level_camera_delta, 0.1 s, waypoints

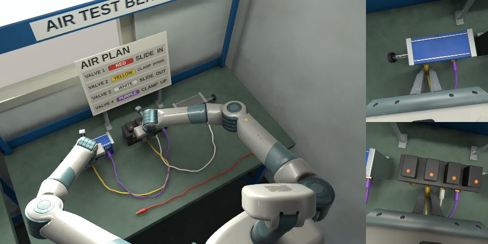R -108 1324 813, -14 96 23, 86 0 51, 14. L -349 1324 671, -14 96 23, 86 0 51, 14. Base. Camera 2235, 4 82 57, 100 -5 0

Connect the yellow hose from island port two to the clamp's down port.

R500499502501501501516 L500500500501500500516 B500500500
